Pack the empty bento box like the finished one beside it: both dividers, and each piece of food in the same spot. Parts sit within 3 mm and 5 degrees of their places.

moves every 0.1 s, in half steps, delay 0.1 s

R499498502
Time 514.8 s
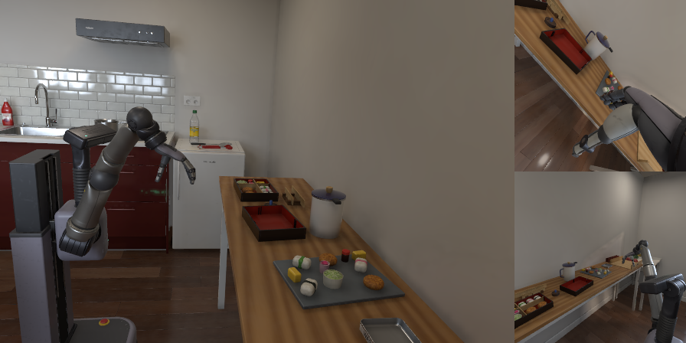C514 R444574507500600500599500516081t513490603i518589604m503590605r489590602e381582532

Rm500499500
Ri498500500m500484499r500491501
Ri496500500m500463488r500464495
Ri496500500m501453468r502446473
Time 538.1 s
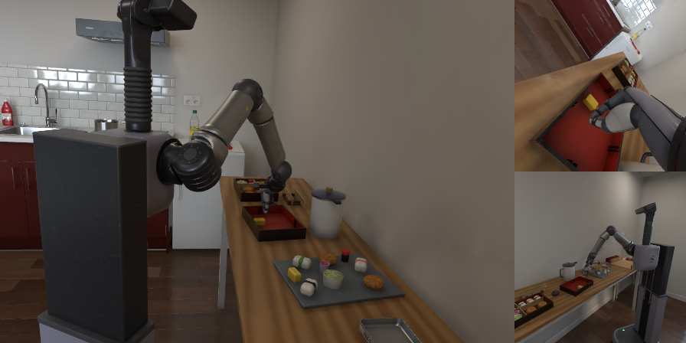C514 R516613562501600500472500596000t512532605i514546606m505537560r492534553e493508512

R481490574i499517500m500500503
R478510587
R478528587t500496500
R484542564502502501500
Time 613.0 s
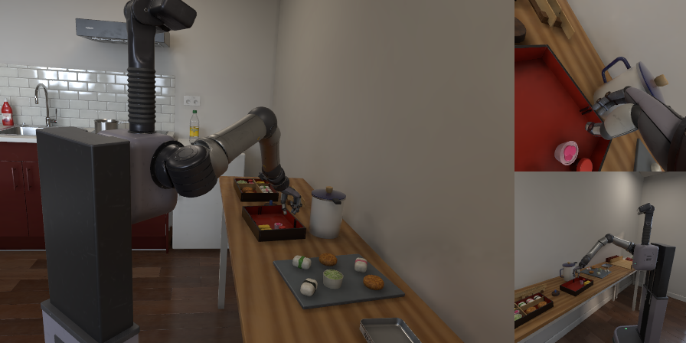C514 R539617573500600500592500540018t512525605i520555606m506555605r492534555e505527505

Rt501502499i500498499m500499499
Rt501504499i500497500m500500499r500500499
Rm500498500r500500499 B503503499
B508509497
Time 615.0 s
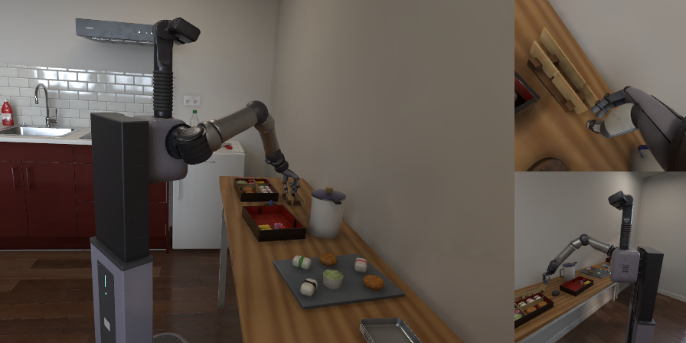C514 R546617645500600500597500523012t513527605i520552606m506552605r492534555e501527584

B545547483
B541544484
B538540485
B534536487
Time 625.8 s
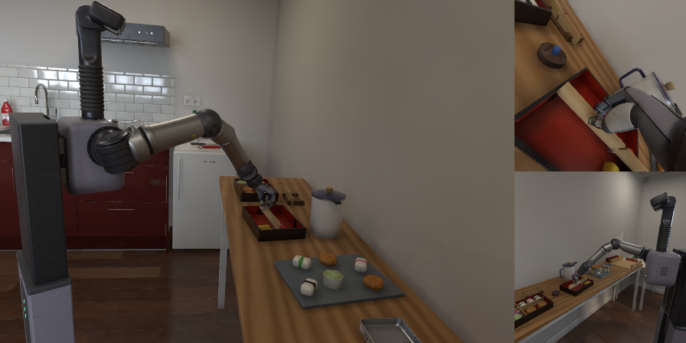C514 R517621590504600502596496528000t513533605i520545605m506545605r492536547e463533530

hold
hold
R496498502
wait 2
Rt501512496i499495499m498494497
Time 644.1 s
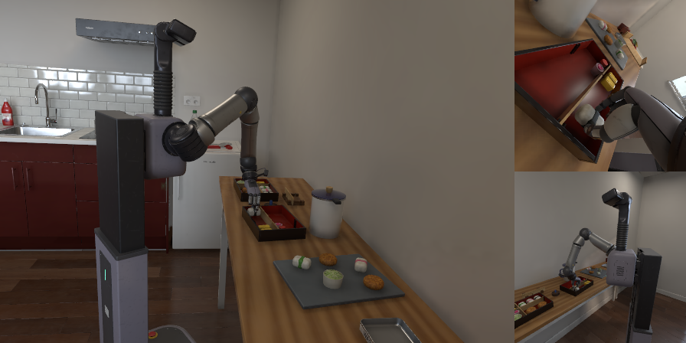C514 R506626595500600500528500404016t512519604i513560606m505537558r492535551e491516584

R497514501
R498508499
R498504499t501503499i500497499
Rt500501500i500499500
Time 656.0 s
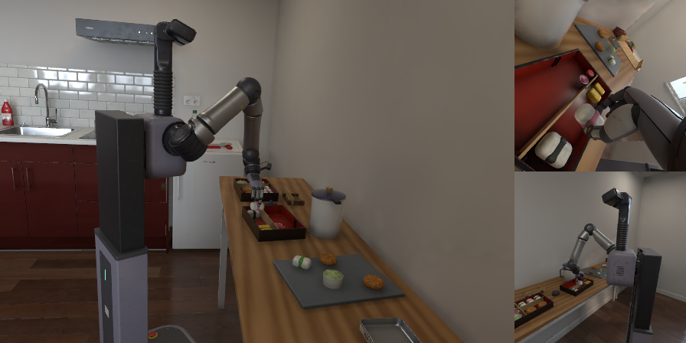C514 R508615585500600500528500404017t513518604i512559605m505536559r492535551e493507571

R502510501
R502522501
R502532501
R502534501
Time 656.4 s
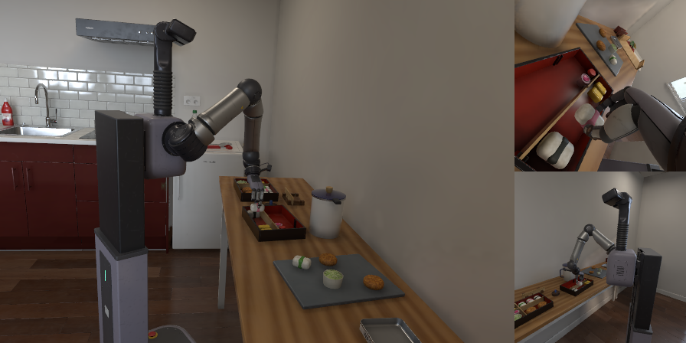C514 R509618585500600500528500404017t513518604i512559605m505536559r492535551e494509572

R500538500500500500500
R497538501
R497534501
R497528501
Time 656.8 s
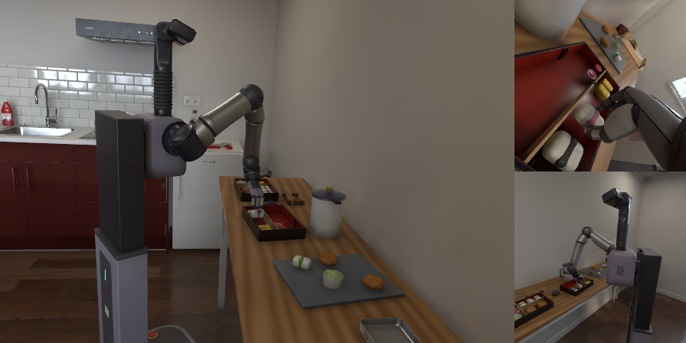C514 R509624585500600500528500404017t513518604i512559605m505536559r492535551e496514576

R498520499
R498514499
R498508499
R499504502t499502500
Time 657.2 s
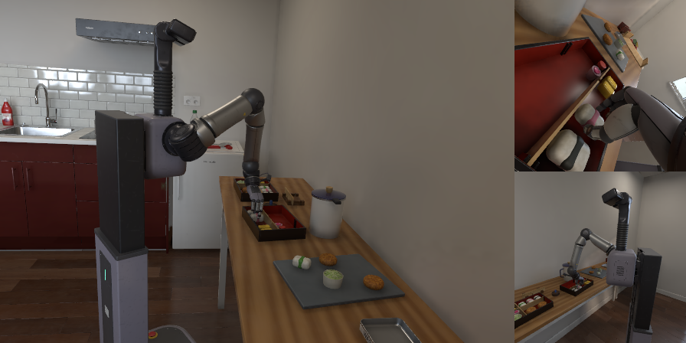C514 R509627585500600500528500404017t513518604i512559605m505536559r492535551e497516577

Rt500501500i500499500
Rt500499500i500501500
Rt501498500i500503500
Rt500497500i500503500
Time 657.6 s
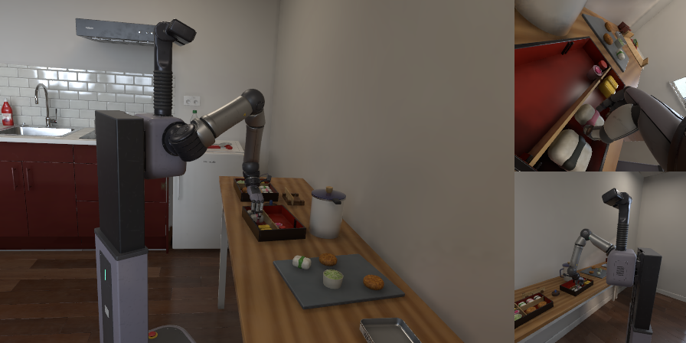C514 R509628585500600500528500404019t512517604i512561605m505536559r492535551e497517577

hold
Rt500499500i500502500m500500501r500500501
Rm500500502r500499502
R498498499502500501500m500500503r500499503
R499496497514500503500i500501500
R500494493527500509500r500500502
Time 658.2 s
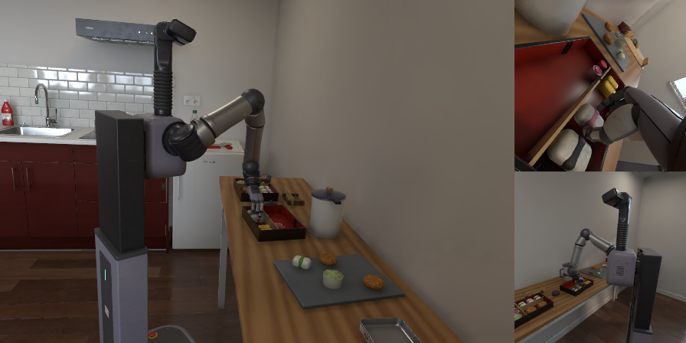C514 R509628585499600502528502404023t513515604i512564605m505536561r492534554e497516576

R501494491538500510500m500500501
R500494493540500511500e514470432
R498496499530500508500
R496496507
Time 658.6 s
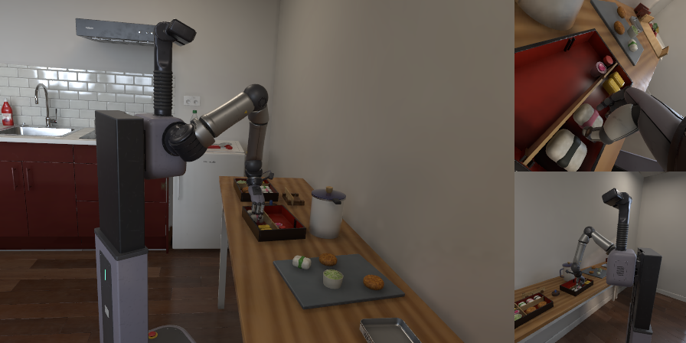C514 R509627585493597523527524407023t513515604i512564605m505536562r492534555e499511566

R495498509
R495498509
hold
hold
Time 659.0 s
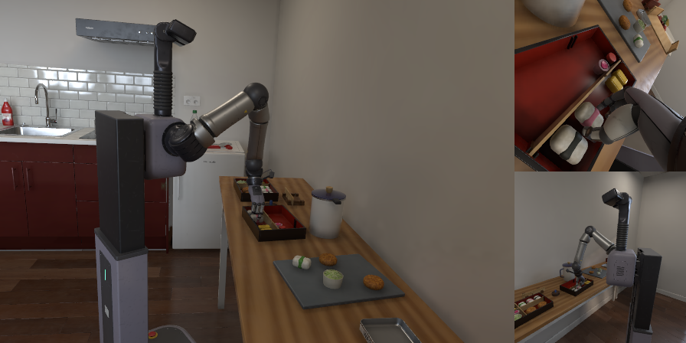C514 R509627586493596525527526407023t513515604i512564605m505536562r492534555e500511565

hold
R498498499
R499494497
R498482499
R498466499t500498500i500501500
R499444497499504502500
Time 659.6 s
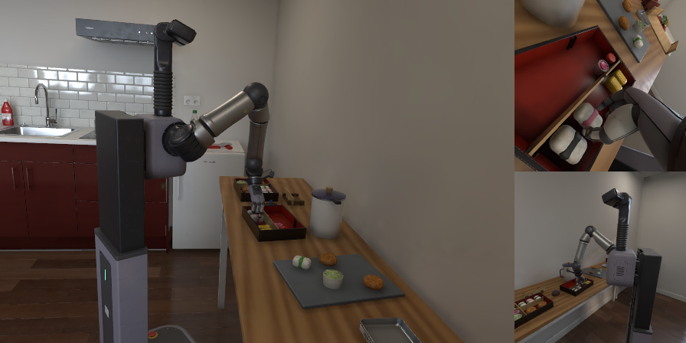C514 R509625586493596525527526407023t513515604i512564605m505536562r492534555e499510563

R503430486497506501500
R517430454495514501500
R531440418493520500500e486462420
R540458389490524501500e489472415
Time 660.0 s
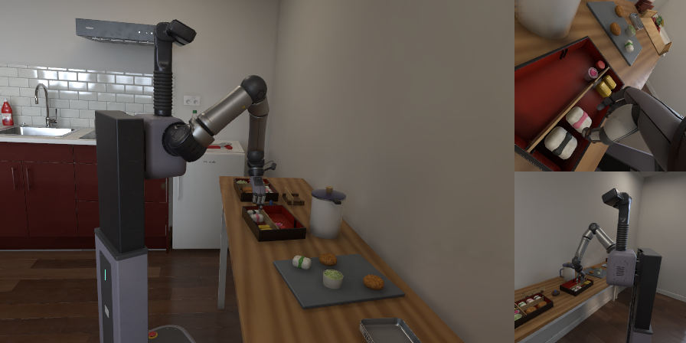C514 R511614581494597524523525406025t512513604i512565605m505536562r492534555e497503552

R546470379490526501500
R547482375488526500500
R548486373488526500500
R549492371488526500500
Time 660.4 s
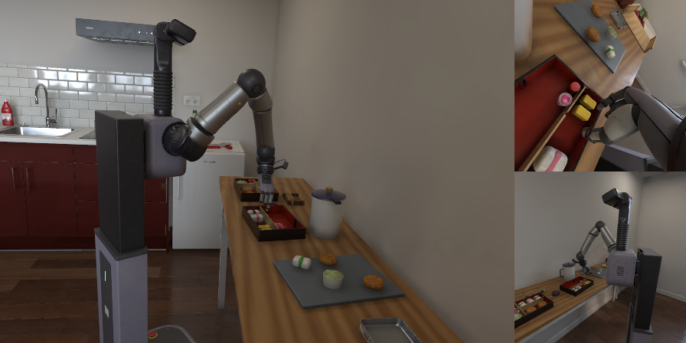C514 R519609560496598519508520402025t512513604i512565605m505536562r492534555e495500538

R549494371488526500500
R549498371488526500500e498508451
R550500372488528500500e502512457
R550504372488528500500e507518463
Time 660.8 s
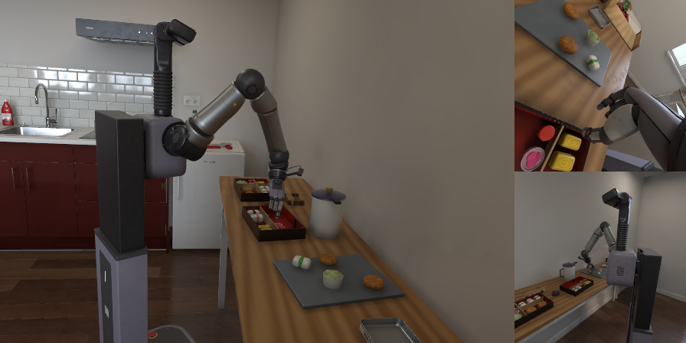C514 R528609538498599514492514401025t512513604i512565605m505536562r492534555e495502528

R549508374488526500500
R549514374488526500500
R547522377489526499500
R541532388489526499500
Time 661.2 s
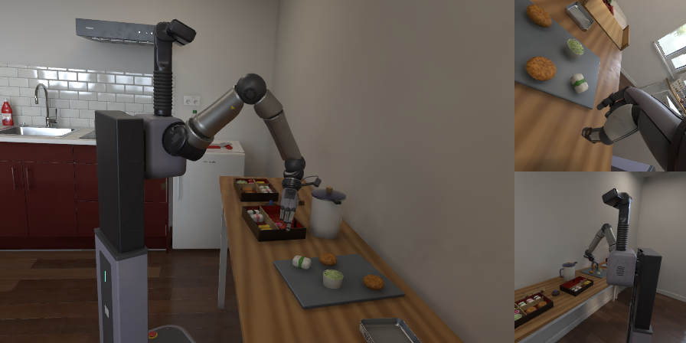C514 R536610516499600508476508403025t512513604i512565605m505536562r492534555e498507521

R534538404488526500500
R525540432488526500500
R516538456488524500500
R507526479493518500500
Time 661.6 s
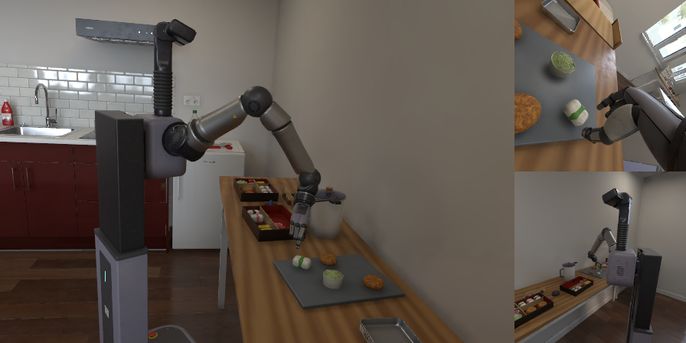C514 R542617500499600503461502408025t512513604i512565605m505536562r492534555e503516517

hold
hold
hold
hold
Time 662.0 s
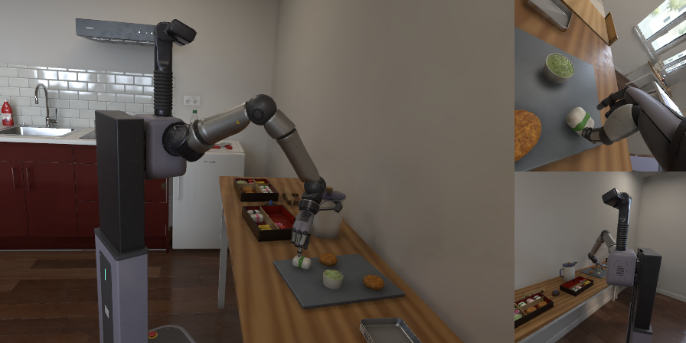C514 R543620498499600500456500410025t512513604i512565605m505536562r492534555e505519517

R499504502499498497500
R502512501
R502522501
R500526500
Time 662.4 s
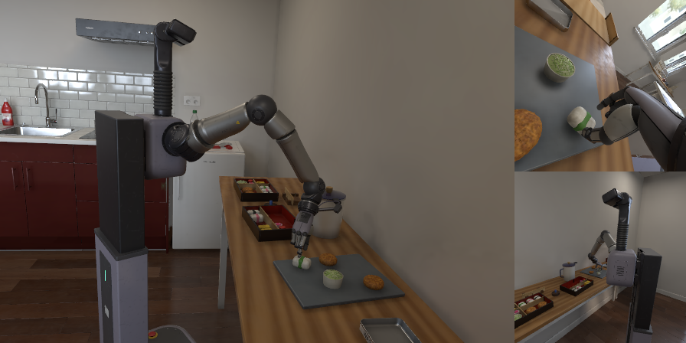C514 R543622498500600500457500410025t512513604i512565605m505536562r492534555e505520518

R499526502
R499520502
R499514502
R499508502
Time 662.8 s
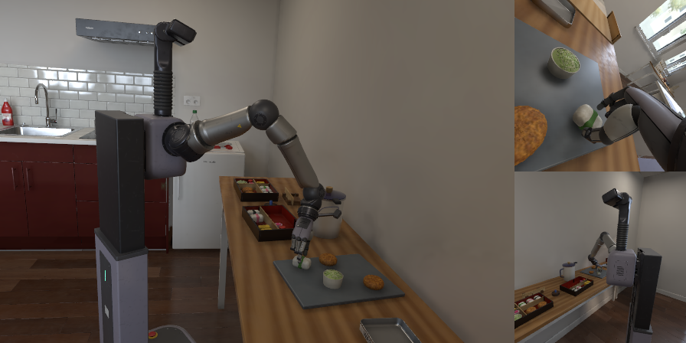C514 R544626498500600500457500410025t512513604i512565605m505536562r492534555e507523517

hold
hold
hold
Rt500506500i500495500
hold
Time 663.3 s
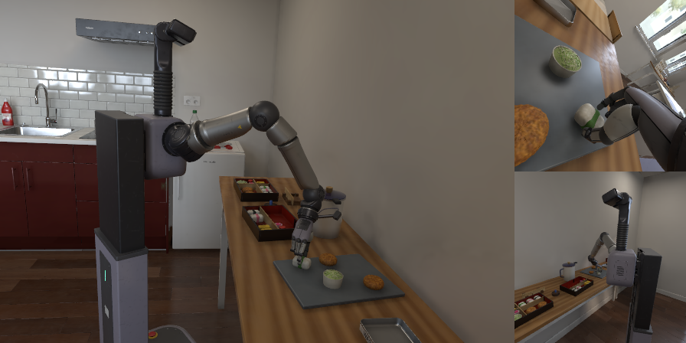C514 R544626498500600500457500410024t512514605i512564605m505536562r492534555e507523517

Ri500495500
Rt500500499i501500500
Rt500503500i501497500m500500499r500500499
Rm500500498r500500498
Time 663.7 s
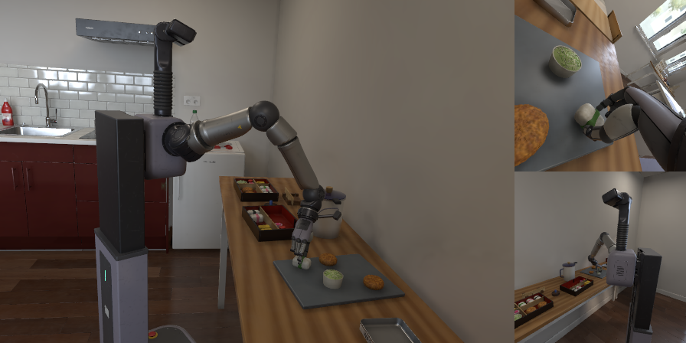C514 R544626498500600500457500410020t512517604i513562605m505536562r492534555e507523517

Rt500503500
Rt501504499i500496499m500500498r500500498
Rm500500498
hold
Rr500501499
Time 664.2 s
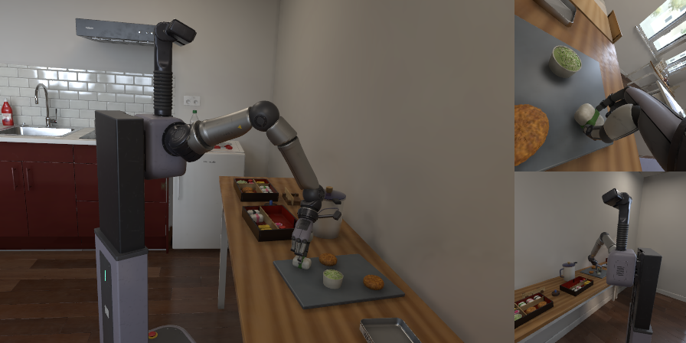C514 R544626498500600500457500410018t513518604i513561605m505536559r492534553e507523517

hold
R497488501
R497472501
R497450501
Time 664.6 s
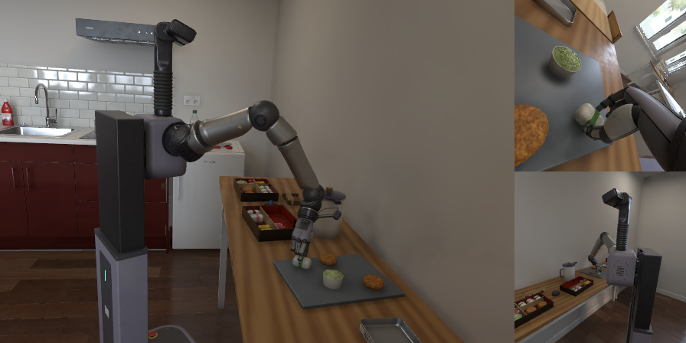C514 R544625498500600500457500410018t513518604i513560605m505536559r492535552e506522517

R496428502
R490418522500494500500e467438513
R475420555500484500500
R462434591500476500500
